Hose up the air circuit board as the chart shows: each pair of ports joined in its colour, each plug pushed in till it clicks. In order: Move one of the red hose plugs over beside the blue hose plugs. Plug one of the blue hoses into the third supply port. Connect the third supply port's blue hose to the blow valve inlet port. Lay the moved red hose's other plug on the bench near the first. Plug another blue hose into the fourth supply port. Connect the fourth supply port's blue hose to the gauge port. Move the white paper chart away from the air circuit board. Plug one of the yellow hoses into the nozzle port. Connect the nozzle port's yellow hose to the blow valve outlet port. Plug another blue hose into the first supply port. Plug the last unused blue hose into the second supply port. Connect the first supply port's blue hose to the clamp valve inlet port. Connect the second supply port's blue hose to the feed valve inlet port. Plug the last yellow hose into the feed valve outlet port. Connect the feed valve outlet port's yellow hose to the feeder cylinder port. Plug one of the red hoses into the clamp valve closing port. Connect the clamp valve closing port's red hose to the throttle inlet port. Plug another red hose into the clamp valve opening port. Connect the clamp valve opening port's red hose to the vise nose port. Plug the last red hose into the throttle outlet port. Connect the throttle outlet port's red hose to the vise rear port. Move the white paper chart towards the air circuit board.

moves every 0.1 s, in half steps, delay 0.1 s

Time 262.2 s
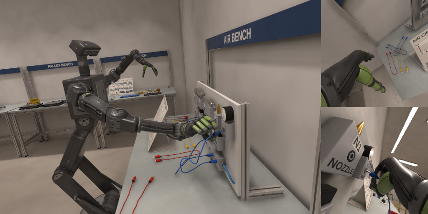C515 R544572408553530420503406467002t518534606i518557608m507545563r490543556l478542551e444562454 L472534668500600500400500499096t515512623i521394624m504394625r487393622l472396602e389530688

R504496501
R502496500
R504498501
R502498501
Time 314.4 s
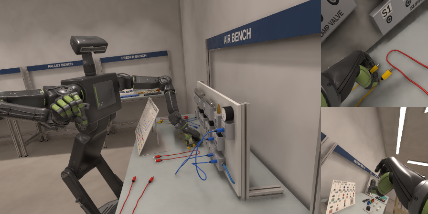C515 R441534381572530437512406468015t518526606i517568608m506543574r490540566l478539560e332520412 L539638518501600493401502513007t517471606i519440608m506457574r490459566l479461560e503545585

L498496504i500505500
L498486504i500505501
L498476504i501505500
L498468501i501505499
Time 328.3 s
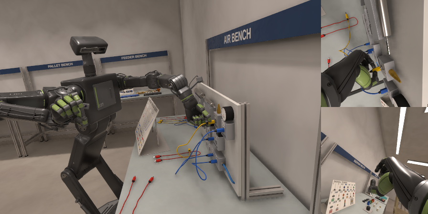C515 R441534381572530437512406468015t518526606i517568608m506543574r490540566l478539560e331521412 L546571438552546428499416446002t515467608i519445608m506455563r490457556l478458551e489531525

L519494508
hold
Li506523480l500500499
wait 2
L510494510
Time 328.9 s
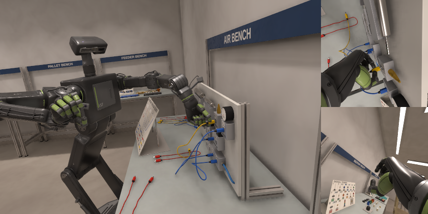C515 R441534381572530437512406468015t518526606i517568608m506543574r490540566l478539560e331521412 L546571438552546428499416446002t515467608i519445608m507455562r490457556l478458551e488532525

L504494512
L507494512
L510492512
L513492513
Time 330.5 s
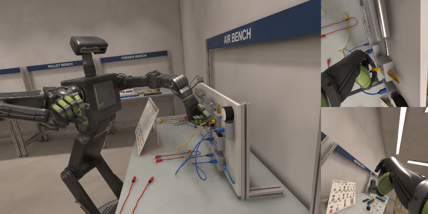C515 R441534381572531437512406468015t518526606i517568608m506543574r490540566l478539560e332521412 L547571438552546428499416446002t514467608i519445608m507455562r490457556l478458550e489531526

L514494511
L517494512
L519494510
hold
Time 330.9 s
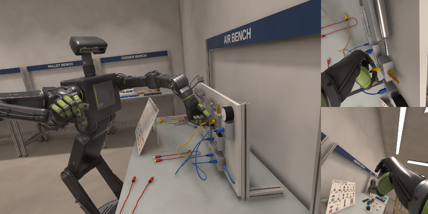C515 R441534381572530437512406468015t518526606i517568608m506543574r490540566l478539560e331521412 L547571438552546428499416446002t515467608i519445608m507455562r490457556l478458550e489531526

hold
hold
L510492512
L504490515
L504488515
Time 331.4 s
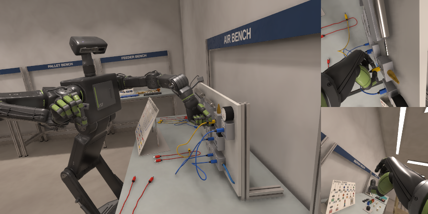C515 R441534381572530437512406468015t518526606i517568608m506543574r490540566l478539560e332521412 L547571438552546428499416446002t515467608i519445609m507455562r490457556l478458550e490531527

L507488515
L510488515
L514488514
hold
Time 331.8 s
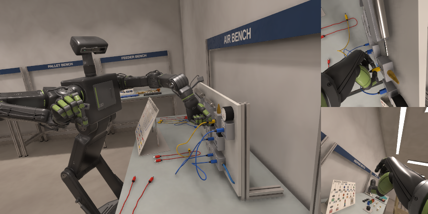C515 R441534381572531437512406468015t518526606i517568608m506543574r490540566l478539560e331521413 L547571439551546428499416446002t515467608i519445609m507455562r490457556l478458550e490531527

L516490513
L516490513
hold
hold
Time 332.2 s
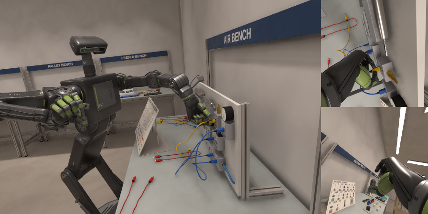C515 R441534381572530437512406468015t518526606i517568608m506543574r490540566l478539560e331521412 L547571439552546428499416446003t515467608i518445609m507455562r490457556l478458550e490531527

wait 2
L508492509t504489494i503513491
L502494509t500501500i500501500
L491496505t500502500i500498500
L479498499t500505500i500496500
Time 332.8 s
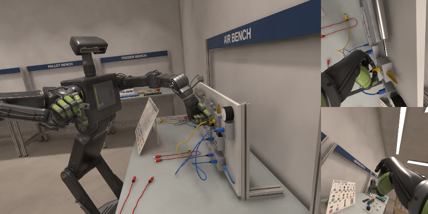C515 R442534381572531437512406468015t518526606i517568608m506543574r490540566l478539560e332521412 L547570439553546428499416446004t515468608i518444609m507455562r490457556l478458550e490531527

L471500493t500508499i499489499m500501503r500501502l500501501
L472502491t501505499i499491499m500501506r500504504l501502505
L481502495t502499499i499495499r500501505l500502504
L493500501m500500506r500501503l501502504
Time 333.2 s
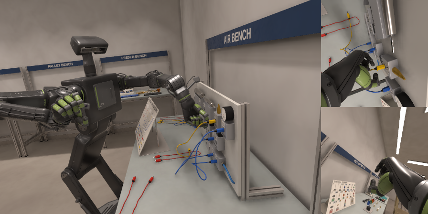C515 R441534381572531437512406468015t518526606i517568608m506543574r490540566l478539560e331521413 L542571437553545428499416446014t516474607i518434608m507456567r490460559l479460554e490531527

Lt501497499m500500506r499499505l500501504
hold
Lm500500503l500500503
Lr500500502
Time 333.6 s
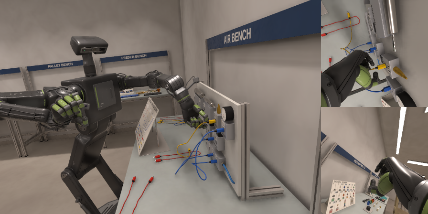C515 R441534381572530437512406468015t518526606i517568608m506543574r490540566l478539560e331521412 L542571437553546428499416446011t517471606i517435608m507456573r490459564l478461558e490531527

Lt500496500i500505500m500500501r500501502l501500501
hold
Lt501496500i501505500
Lt500497500i500505500
Lt500498500i500504500
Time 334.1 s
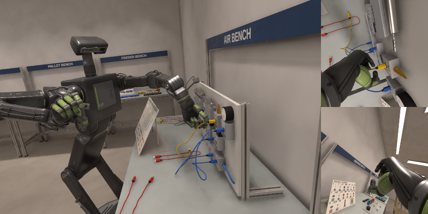C515 R441534381572530437512406468015t518526606i517568608m506543574r490540566l478539560e331521413 L542571437553546428499416446004t518467606i518440608m507456574r490460566l479461559e490531527

Lt500502500i500501500
Lt500496497i501506497m500500499r500500499
Lt500497500i500501500m499500500r501500500
hold
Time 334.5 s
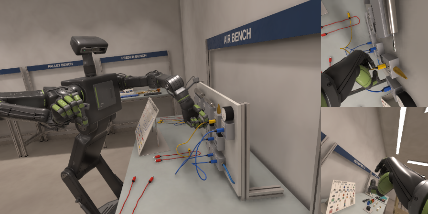C515 R441534381572530437512406468015t518526606i517568608m506543574r490540566l478539560e331521413 L542571437553546428499416446000t518464605i519445607m506456573r490460565l479461559e490531527

Lt501497499i501504499r500500499
L503498503t501490494i502511493m500500497r500500497l500500498
L508498504t500500501i500499500m500500501r500500501l500500501
L515496506i499496501l500500501
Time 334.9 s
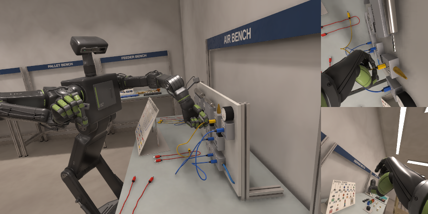C515 R441534381572530437512406468015t518526606i517568608m506543574r490540566l478539560e331521413 L542572437552546428499416446000t518462605i522446607m506456572r490460564l479461558e489531526

L522494508i496496501
L521496506i497498501
L522496508
L520498509
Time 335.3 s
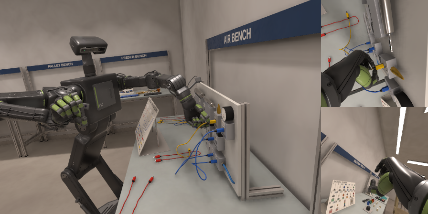C515 R441534381572530437512406468015t518526606i517568608m506543574r490540566l478539560e331521412 L544571437552546428499416446000t517463607i518442607m506456575r491460566l479461560e488531525

L520498509
L512498508t500500499
L498500507i499500502
L492502506
